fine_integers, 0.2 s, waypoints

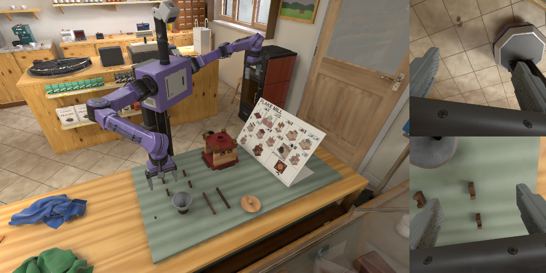R 470 -538 134, 0 0 -100, -53 -85 0, 94. L 478 362 323, 0 0 -100, -30 -95 0, 94. Base. Camera 948 -948 816, -44 68 -59, 84 54 -1
46994,-53810,13434,30127,-8721,1,9400,47826,36156,32349,-31042,4777,-16,9400,0,0,0

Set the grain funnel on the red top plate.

46994,-53801,13437,30131,-8727,-3,9400,47819,36169,32338,-31045,4777,-15,9400,417,0,-3
